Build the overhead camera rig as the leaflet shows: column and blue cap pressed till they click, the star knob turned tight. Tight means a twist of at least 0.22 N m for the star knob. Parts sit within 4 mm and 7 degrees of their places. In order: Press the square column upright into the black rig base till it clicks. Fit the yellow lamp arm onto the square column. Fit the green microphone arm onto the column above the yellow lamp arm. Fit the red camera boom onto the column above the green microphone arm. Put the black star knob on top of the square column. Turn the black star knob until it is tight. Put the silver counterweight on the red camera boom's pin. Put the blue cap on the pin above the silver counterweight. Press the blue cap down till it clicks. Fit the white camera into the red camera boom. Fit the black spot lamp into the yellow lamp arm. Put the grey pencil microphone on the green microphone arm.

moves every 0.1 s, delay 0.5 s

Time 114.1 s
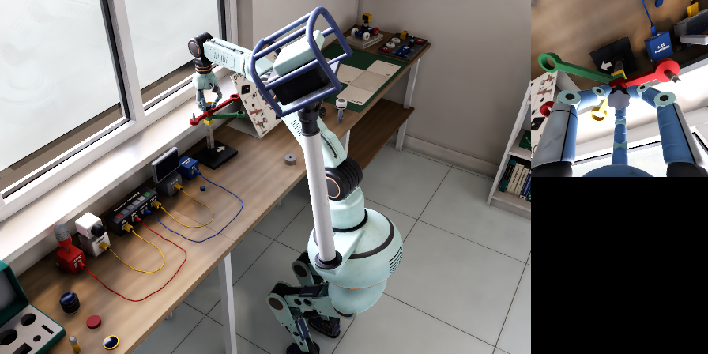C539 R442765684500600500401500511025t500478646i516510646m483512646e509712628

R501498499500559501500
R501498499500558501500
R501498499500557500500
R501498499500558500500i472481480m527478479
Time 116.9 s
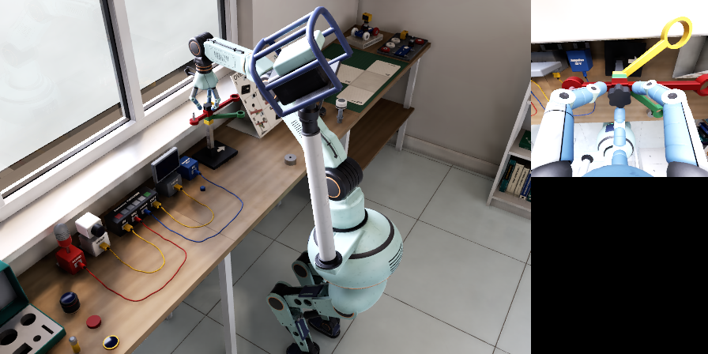C539 R443765683500600500587500550043t500471647i526515646m475515646e509712628

R500500500500441500500
R500500500500442499500
R500501500500442499500
R500500500500442499500
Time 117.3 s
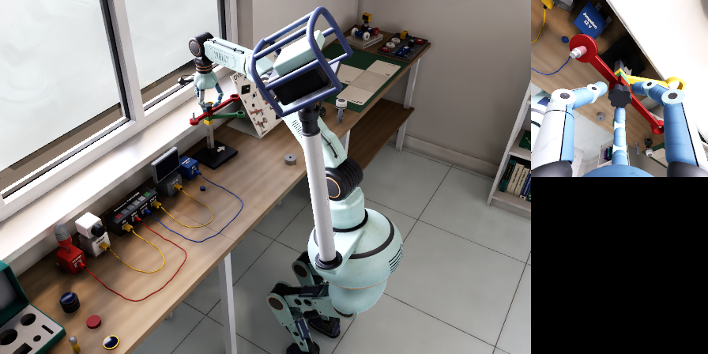C539 R443765683500600500516500599043t500471647i526515646m475515646e509712628

R500499500500442500500
R500500500500441500500
R500500500500442499500
R500500500500442499500
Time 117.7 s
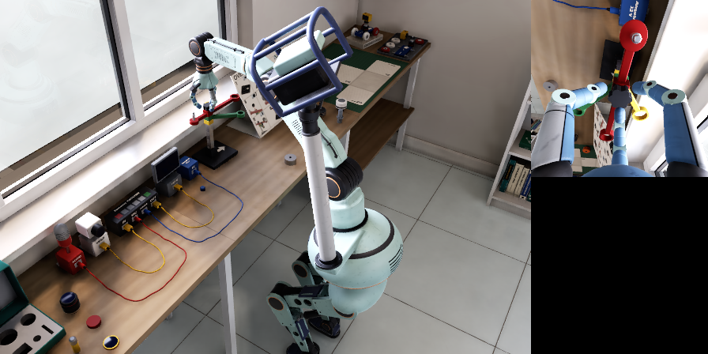C539 R443765683500600500434500575043t500471647i526515646m475515646e509712628

R500501500500443499500
R500500500500442500500
R500500500500442500500
R500500500500441499500
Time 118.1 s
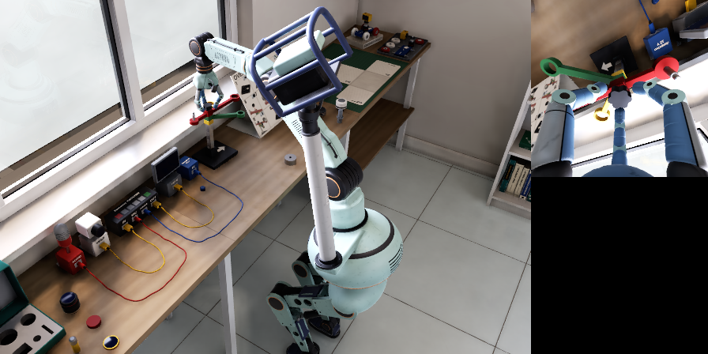C539 R443765683499600500400499495043t500471647i526515646m475515646e509712628

R500500500500442499500
R500500500500443500500
R500499500500442500500
R500500500500445500500
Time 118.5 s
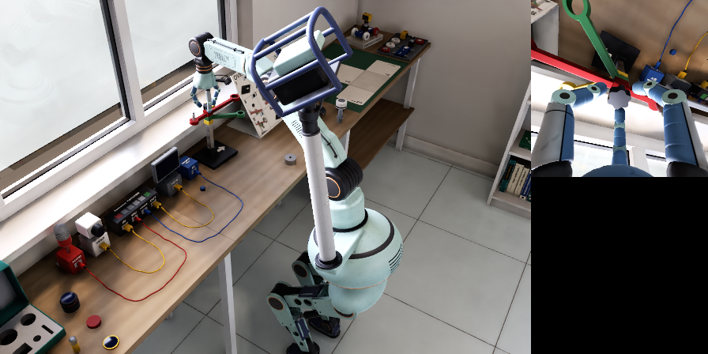C539 R443765683500600500440500420043t500471647i526515646m475515646e509712628

R500500500500467500500
R500500500500488500500
hold
hold
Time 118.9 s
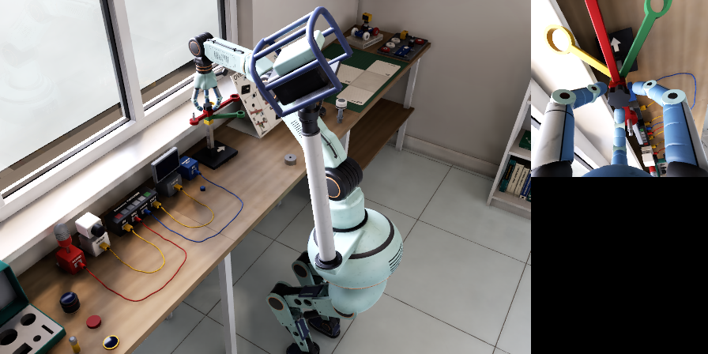C539 R443765683500600500524500403043t500471647i526515646m475515646e509712628

R500500500500502500500t500506500i496498500m503498500
R500500500500503500500
R500500500500506500500t500506500i496498500m503498500
R500500500500512500500t500506500i496498500m503498500
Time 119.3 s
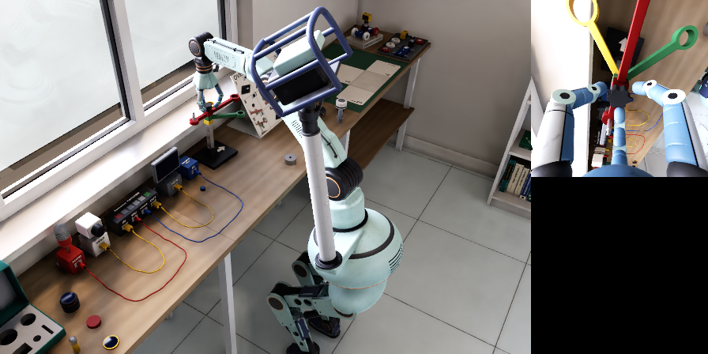C539 R443765683500600500561500421043t500471647i526515646m475515646e509712628

R500500500500528500500t500501499i496498500m503498500
R500500500500545500500t500500499i496498500m503498500
R501499500500552500500i496498500m503498500
R501499500500553500500i498499500m499500500
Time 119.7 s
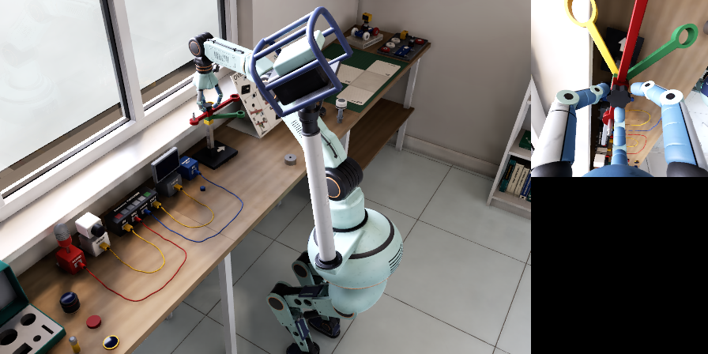C539 R443765683500600500558500419036t500475647i523513646m477514646e509712628

R500500500500554501500t500511496i488494494m511493495
R499500500501553501500t500520491i477487485m523486486
R500500500500554500500t500527486i468482477m531481478
R500499500500554500500m530482479
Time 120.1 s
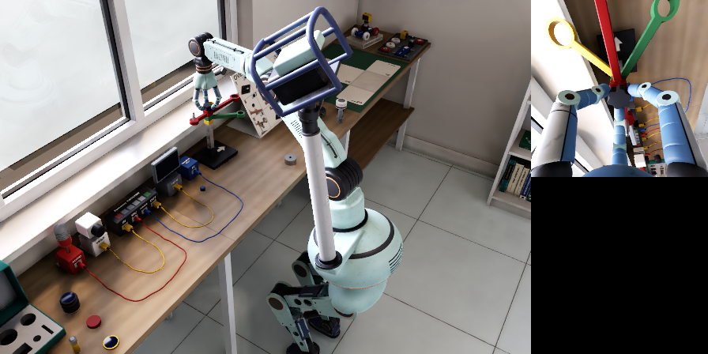C539 R443765683500600500512500401031t500476647i520511647m479512646e509712628

R500498500500554500500m528482480
R501498500500554500500
R501498500500554501500i469483479
R501498500500552501500
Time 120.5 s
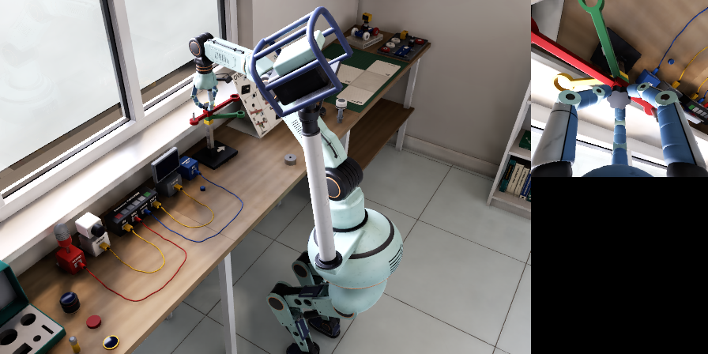C539 R443765683500600500436500423027t500478646i518510646m482512646e509712628

R501498500500544500500
R501498500500536500500
R501498500500532500500
R501498500500531500500
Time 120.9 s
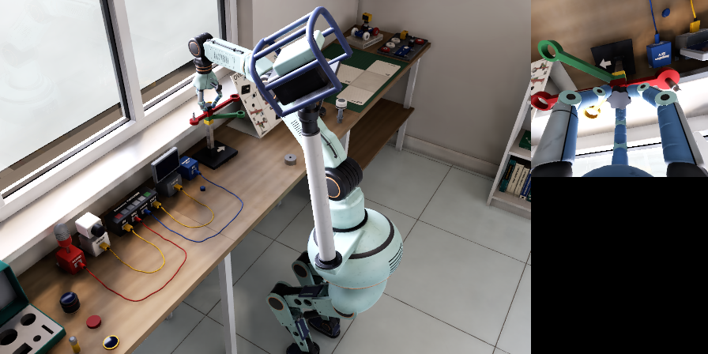C539 R443765683500600500400500494026t500479646i518510646m483512645e509712628

R501498500500531500500
R501498500500531500500i469483478m527480480
R501498500501531500500
R501498500501531500500
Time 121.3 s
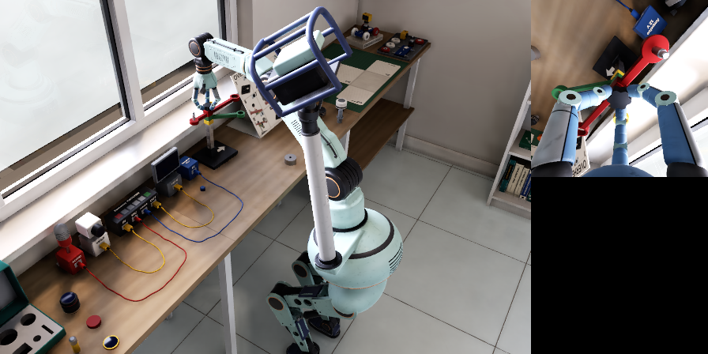C539 R443765683500600500416500554026t500479646i518510646m483513645e509712628

R501498500500531500500
R501498500500531500500
R501498499500531500500
R501498499500531500500
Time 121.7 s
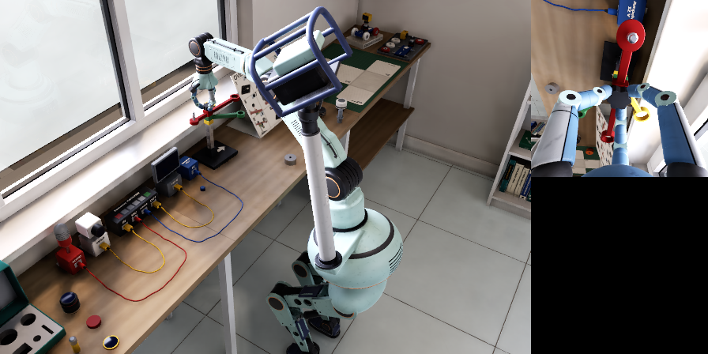C539 R443766684500600500450500586026t500479646i518510646m483512645e509712628

R501498500500531500500
R501498499500530500500
R501498499500530500500
R501498499500531500500
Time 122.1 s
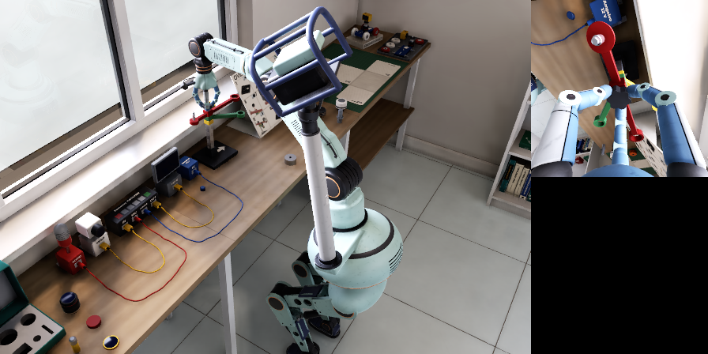C539 R443766684500600500495500600026t500479646i518510646m483512645e509712628

R501498499500531500500
R501498499500531500500i469483479m526480481
R501498499500531500500
R501498499500531500500
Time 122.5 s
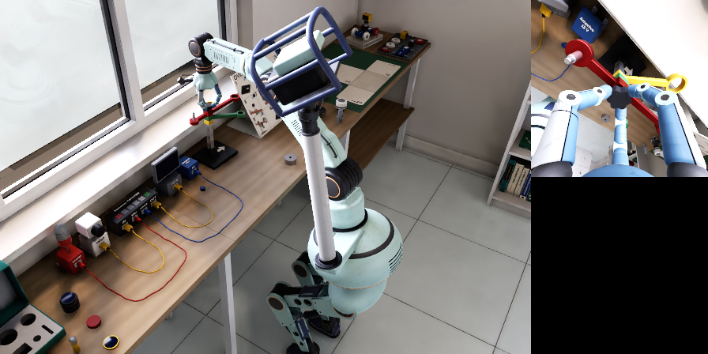C539 R443766684500600500540500592026t500479646i518510646m483512645e509712628

R501498499500531500500
R501498499500531500500
R501498499500531500500
R500498499500531500500
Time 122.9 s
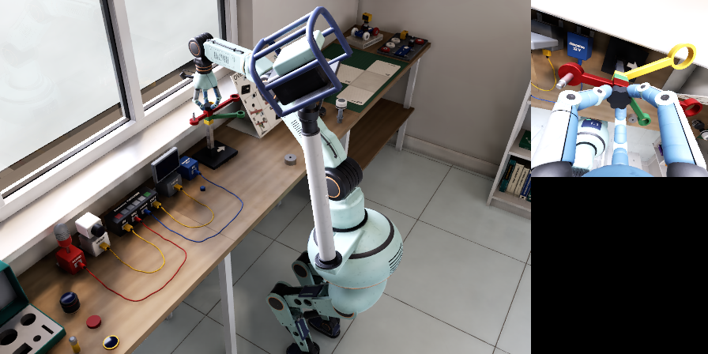C539 R443766684500600500577500563026t500479646i518510646m483512645e509712628

R500498499500531500500
R500498499500531501500
R500498499500531501500
R500498499500529500500
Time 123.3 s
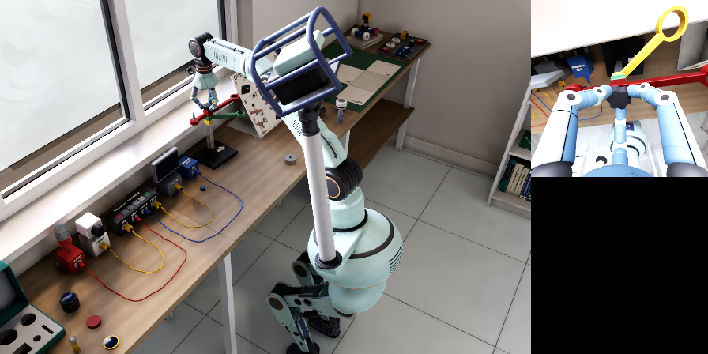C539 R443766684500600500598500521026t500479646i518510646m482512645e509712628

R500498499500518500500
hold
hold
R500498499500498500500t501519490i477487486m521485487
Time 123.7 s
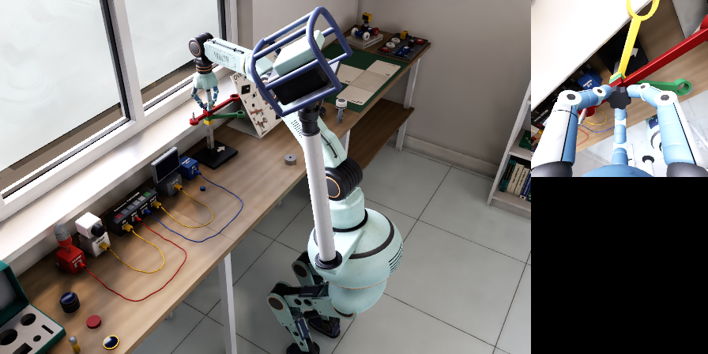C539 R443766684500600500597500474026t500479646i517510646m482512645e509712628

R500498499500497500500t500507497i491495496m508494496
R500498499500494500500t500499500i501500500m499501500
R500498499500488500500t500497500i503501500m498502500
R500498499500470500500t500496500i504502500m496503500
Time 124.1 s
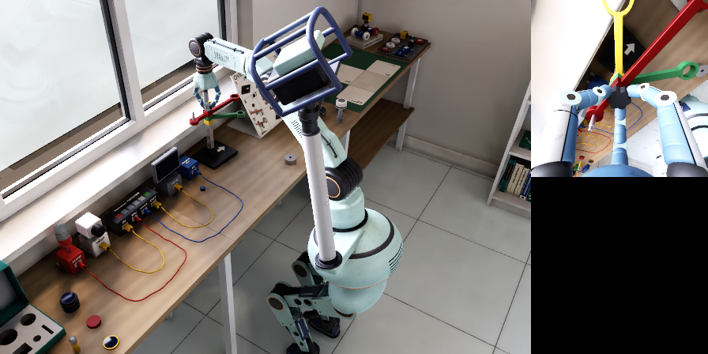C539 R443766684500600500588500453026t500479646i518510646m482512645e509712628

R500499499500451500500t500494500i506503500m494503500
R500500500500443500500t500494500i505503500m495502501
R500501500500441499500t500496500
R500501500500442499500t500499500i501501500
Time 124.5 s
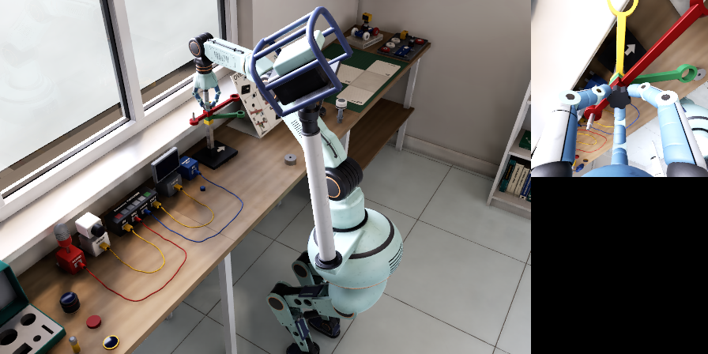C539 R443765684500600500592500460030t500477646i519511646m481512646e509712628

R500500500500442500500
R500500501500442500500
R501500501500442500500
R500500500500441499500
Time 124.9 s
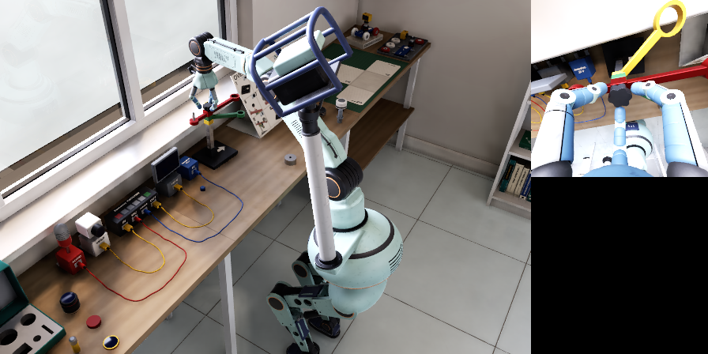C539 R443765683500600500595500530042t500471646i525514646m476515646e509712628

R500500500500442499500
R500500500500442499500
R500500500500443500500
R500500500499442500500
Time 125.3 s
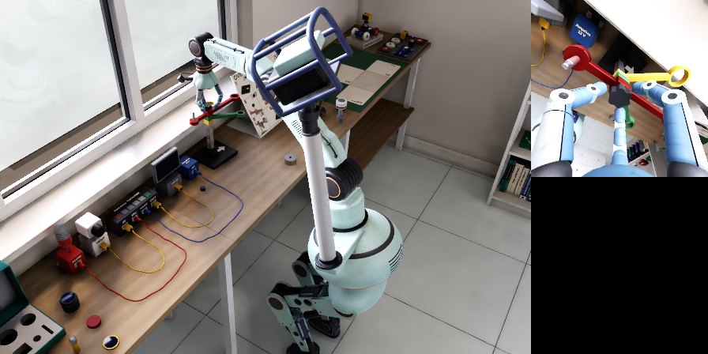C539 R443765684500600500537500593043t500470646i526515646m475515647e509712628

R500500500500441499500
R500500500500442499500
R500500499500442500500
R500500500500442500500
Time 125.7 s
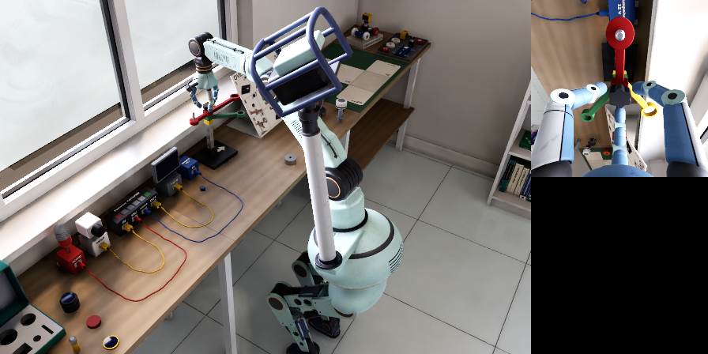C539 R443765684500600500452500588043t500471646i526515646m475515647e509712628

R500500500500442499500
R500500500500442499500
R500500500500442500500
R500500500500442500500
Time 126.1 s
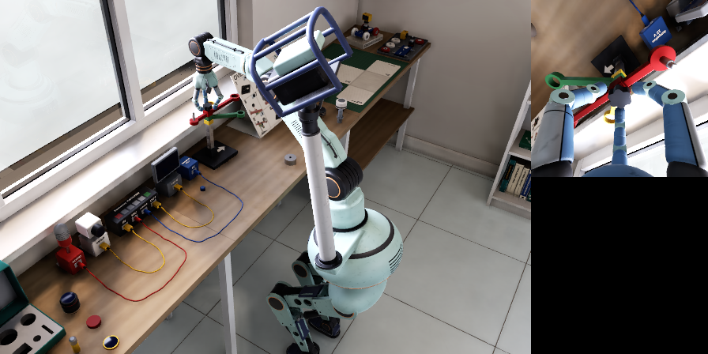C539 R443765683500600500402500517043t500471646i526515646m475515647e509712628

R500500500500441500500
R500500500500441499500
R500500500500442499500
R500500500500442500500
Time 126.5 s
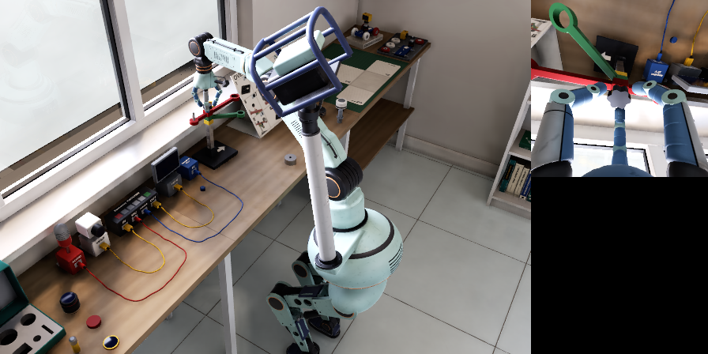C539 R443765683500600500424500435043t500471646i526515646m475515647e509712628

R500500500500446500500
R500499500500466500500
R500500500500488500500
hold
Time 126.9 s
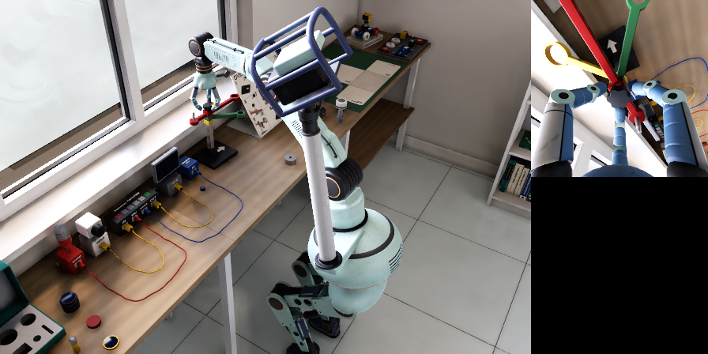C539 R443765683500600500502500400043t500471646i526515646m475515647e509712628

hold
R500500500500502500500t500504500i496498500m504497500
R500500500500503500500
R500500500500506500500t500504500i496498500m504497500
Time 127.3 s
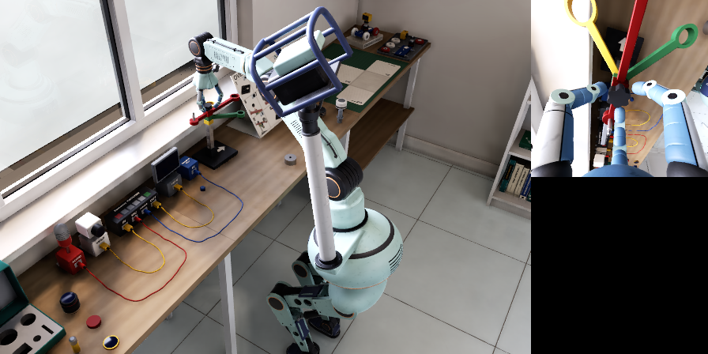C539 R443765683500600500560500420043t500471646i526515646m475515647e509712628

R500500500500511500500t500504500i496497500m504497500
R500500500500519500500t500504500i496497500m504497500
R500500500500527500500t500502500i496498500m505497500
R500500500500531500500i499500500m501499500
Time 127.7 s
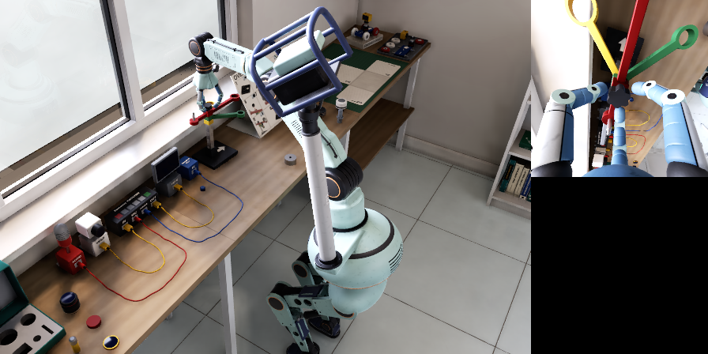C539 R443765683500600500560500420040t500472646i524514646m476514647e509712628

R500500500500531501500t500510496i487494494m513492493
R500500500500531501500t500519491i477487486m523485485
R500499500500532500500t500519491
R500498500500532500500m521484486
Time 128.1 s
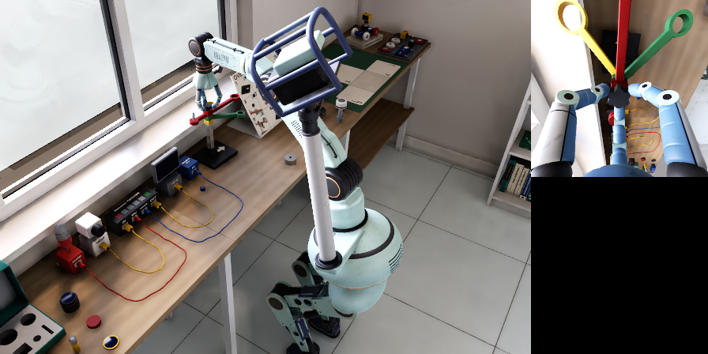C539 R443765683500600500540500408031t500476647i520511647m480512647e509712628

R501498500500531500500m521484486
R501498500500531500500t500519491i478487486m522483485
R501498501500531500500
R501498501500532500500t500522489i475485484m525481482
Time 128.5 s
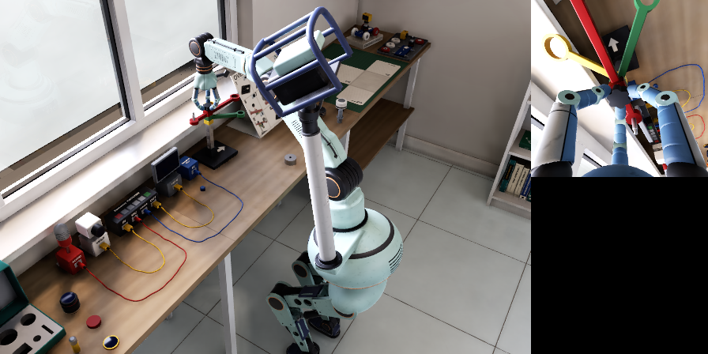C539 R443765683500600500493500400027t500478646i518510646m483512646e509712628

R501498500500532500500t500523488i473484482m527480480
R501498500500532500500t500524487i472483480m528479478
R501498500500531500500
R501498500500531500500
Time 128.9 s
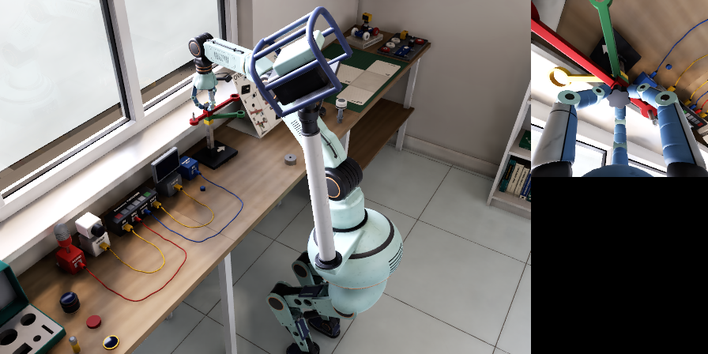C539 R443766683500600500449500414026t500478646i517510646m483512646e509712628

R501498500500532500500
R501497500500531500500
R502497500500531500500
R502497500500532500500
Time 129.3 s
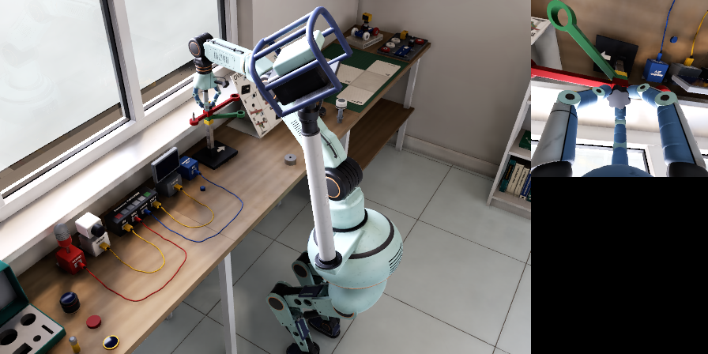C539 R442766683500600500415500448026t500478646i517510645m483511646e509712628

R502497500500532500500
R502497500500531500500m528478478
R502497499500531501500
R502497499500532501500
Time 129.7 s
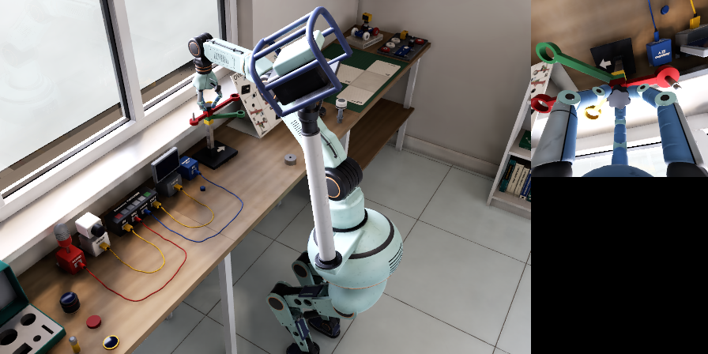C539 R442766684500600500400500493026t500478646i517510645m483511646e509712628

R501497499500531500500
R501497499500531500500
R502497499500532500500
R502497499500532500500i473482480m527477478
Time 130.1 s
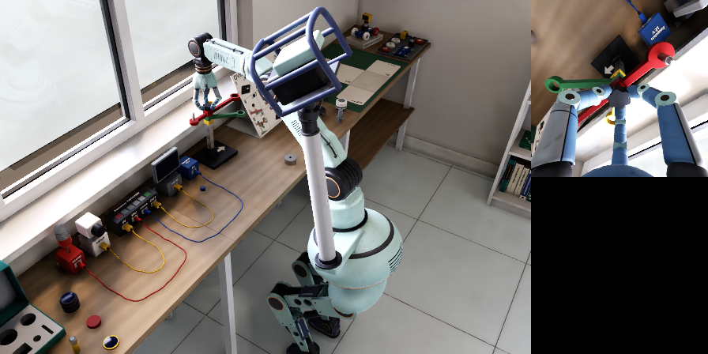C539 R442766684500600500408500540026t500478646i517510645m483511646e509712628

R501497499500531500500
R501497499500531501500
R501497499500532501500
R501497499500532500500
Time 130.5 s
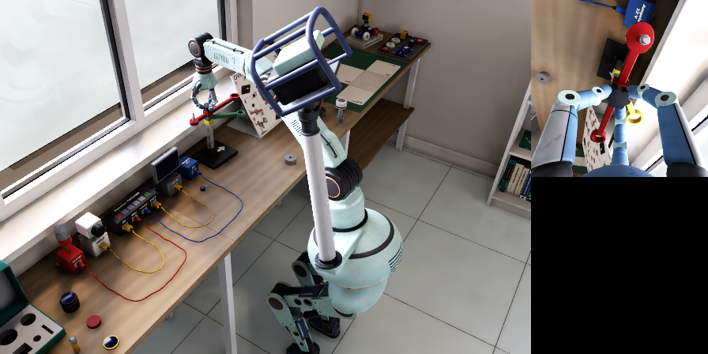C539 R443766684500600500437500578026t500478646i517511645m483511646e509712628

R501497498500532500500
R501497498500531501500
R501497498500531501500
R501497498500531500500
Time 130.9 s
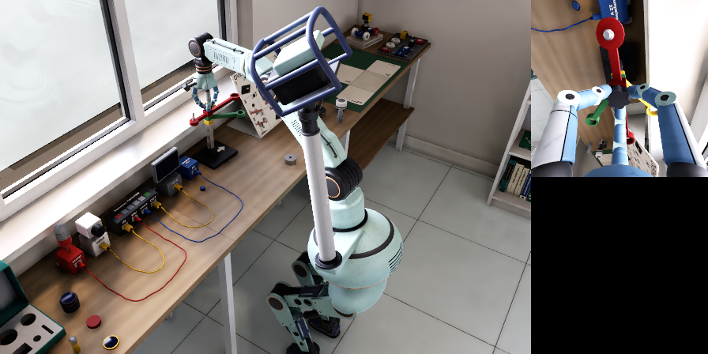C539 R443766684500600500479500598026t500478646i517510645m483511646e509712628

R500497499500531500500
R500497499500532500500
R500497498500532500500
R500497498500531501500
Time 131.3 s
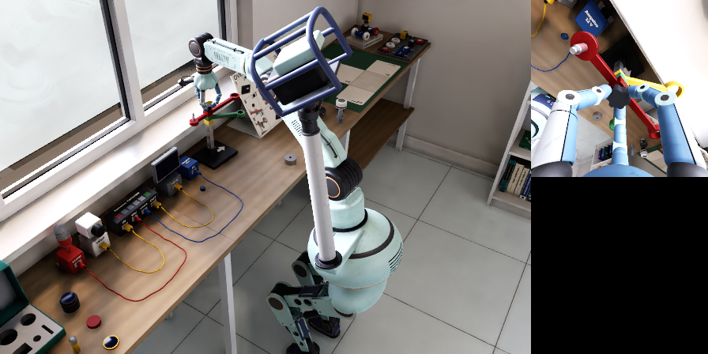C539 R443766684500600500527500596026t500478646i517510645m483511646e509712628

R500497499501531501500t500525486m527477478
R500497499501531500500
R500497499500531500500
R500497499500531501500
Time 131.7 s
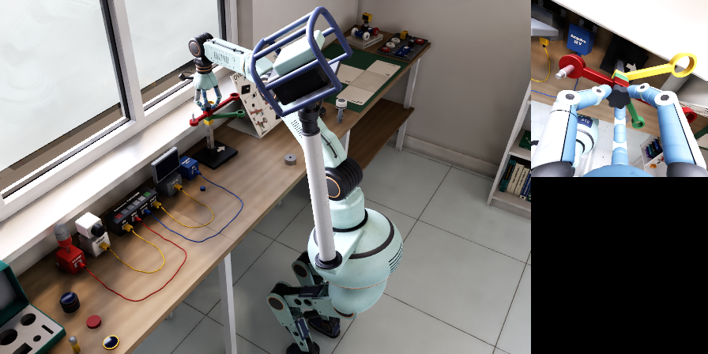C539 R443766684500600500569500573025t500478646i517510645m483511646e509712628

R500497499500532501500
R500497499500532500500
R499497499500532500500t500524487i473483481m526476478
R500497499501531500500
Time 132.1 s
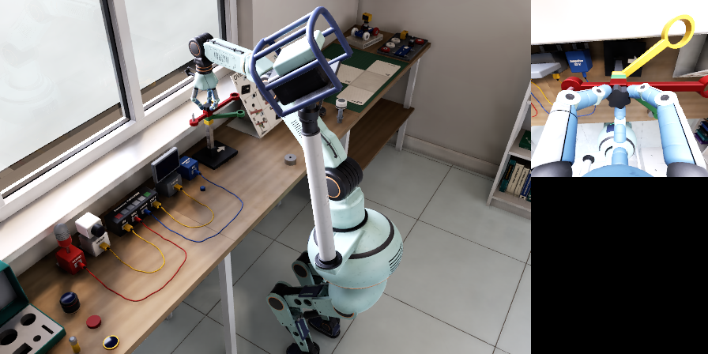C539 R443766684500600500594500533025t500478646i517510645m483511646e509712628

R500497500501529500500
R499497500500519500500
hold
R500500500500498500500t500525486i473484481
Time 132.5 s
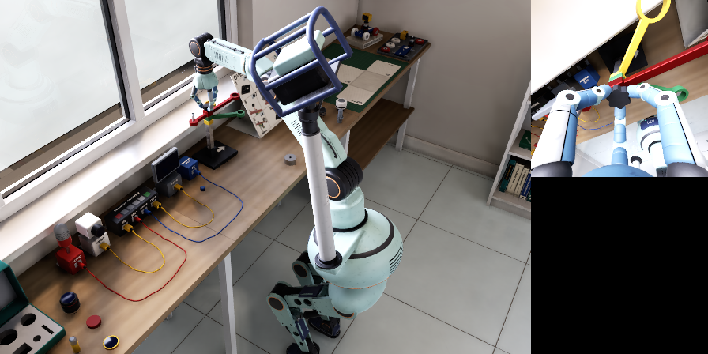C539 R443766684500600499599500486026t500478646i517510645m483511646e509712628

hold
hold
hold
Rm525475479
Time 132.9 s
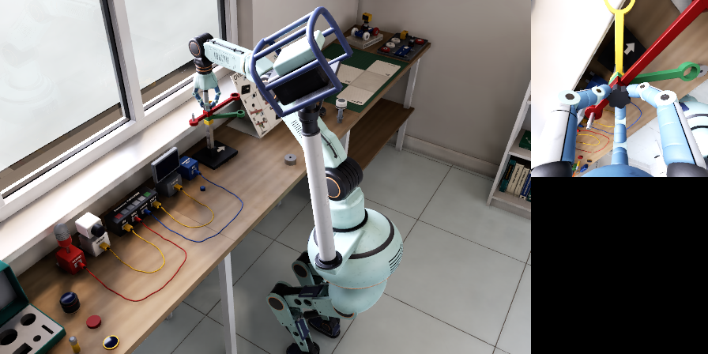C539 R443766683500600499589500454026t500478646i518509646m483511646e509712628

R500499500500501500500
R500499500500506500500
R500500500500510500500
hold
Ri473486482m524475479
hold
